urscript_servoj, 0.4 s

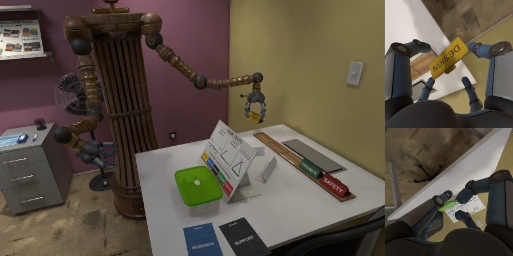R joints -4 20 25 86 33 -113 -101, 664 -215 156, 2 65 -76, -6 76 65, 14, tips 0 0 179, 34 0 132, 0 34 132, -34 0 132. L joints 54 41 13 57 -8 -98 -60, 449 882 148, 1 1 -100, -100 -9 -1, 126, tips 0 73 179, 70 0 179, 0 -73 179, -69 0 179. Torso joints 453. Base. Camera 1781 -178 814, -84 33 -42, 39 92 -5
servoj([-0.0647, 0.3546, 0.4375, 1.4923, 0.5785, -1.9802, -1.7650]) # right
rq_move(236) # right
set_thumb([0.000, 0.000, 0.179]) # right
set_index([0.034, 0.000, 0.132]) # right
set_middle([0.000, 0.034, 0.132]) # right
set_ring([-0.034, 0.000, 0.132]) # right
servoj([0.9475, 0.7234, 0.2215, 0.9998, -0.1403, -1.7037, -1.0439]) # left
rq_move(90) # left
set_thumb([0.000, 0.073, 0.179]) # left
set_index([0.070, 0.000, 0.179]) # left
set_middle([0.000, -0.073, 0.179]) # left
set_ring([-0.069, 0.000, 0.179]) # left
set_torso([0.453])
set_base([0.000, 0.000, 0.0000])

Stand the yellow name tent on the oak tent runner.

servoj([-0.0597, 0.3578, 0.4387, 1.4832, 0.5785, -1.9792, -1.7720]) # right
rq_move(237) # right
set_index([0.035, 0.000, 0.132]) # right
servoj([0.9424, 0.7168, 0.2199, 1.0170, -0.1429, -1.7128, -1.0400]) # left
rq_move(111) # left
set_thumb([0.000, 0.069, 0.179]) # left
set_index([0.068, 0.000, 0.179]) # left
set_middle([0.000, -0.068, 0.179]) # left
set_ring([-0.067, 0.000, 0.179]) # left
set_base([-0.004, 0.073, -0.1579])
